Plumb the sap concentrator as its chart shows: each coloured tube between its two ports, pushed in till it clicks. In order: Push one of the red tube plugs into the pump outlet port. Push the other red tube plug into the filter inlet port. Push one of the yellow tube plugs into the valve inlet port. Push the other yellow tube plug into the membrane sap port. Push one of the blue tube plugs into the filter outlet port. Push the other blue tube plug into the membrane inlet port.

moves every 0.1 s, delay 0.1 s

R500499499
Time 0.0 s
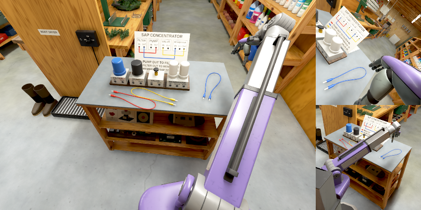C549 R607605423500600500483500599093t515490622i521603619m504605623r487605619l472601598e604565376

Rm500499500
Ri498500500m500485501r500493502l500498501
Ri496500500m500461494r500464501l501481507
Ri495500500m501442477r501442485l504457503
Rm502448466r503438464l509439482
Rm502469470r504460461l509450468
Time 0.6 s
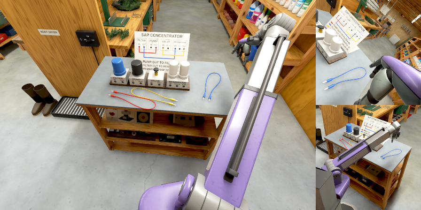C549 R607605423500600500483500599068t515490622i516603619m505543599r490541600l477548596e604565376

Ri499500500m501488483r503483471l507473470
Rm501496493l503492483
Rm500499497l502499495
Rr500499497l501499498 B501502500
Rl501500498 B502508500
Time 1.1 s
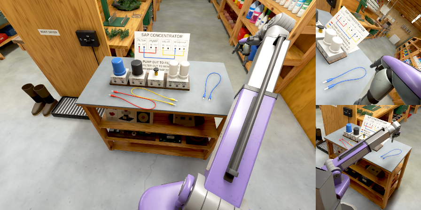C549 R607605423500600500483500599065t515490622i516603619m506536587r491532580l481533572e604565376

B503516500
B505525500
B508533500
B510540500
B511546500
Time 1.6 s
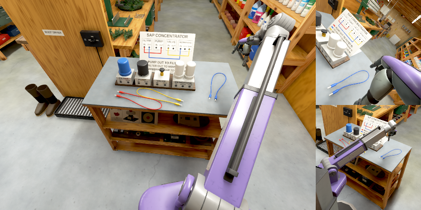C549 R599605425500600500484500599065t515490622i516603619m506536587r491531578l481532570e595565378

B511552500
B513558500
B514562500
B515566500
B515568500
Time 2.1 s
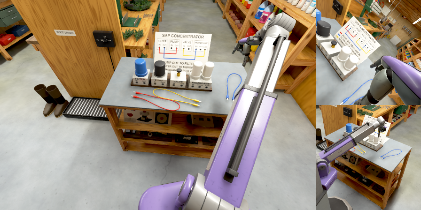C550 R600602422500600500484500599065t515490622i516603619m506536587r491531578l481532570e596561375

B516568500
B516569500
B516569500
B515568499
B514564499
